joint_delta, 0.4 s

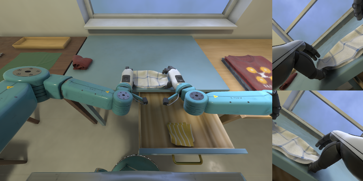R joints 86 53 -104 131 -15 -71 108, 559 -157 821, 58 17 -80, 81 -1 59, 54, tips 16 14 123, 21 83 126, 4 83 125. L joints 90 20 -105 118 -3 -98 104, 560 33 820, 58 -1 -81, -81 -1 -58, 45, tips 16 -18 123, 21 -78 125, 4 -77 125. Torso joints 168. Base. Head 0 54. Camera 203 0 1209, 58 0 -81, 0 -100 0

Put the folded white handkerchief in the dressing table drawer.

R530538501557572518452516t499484498i500500500m499500500 L505512508547527477487523t499523500i500500500m500499500 T499 B500500500 E501500
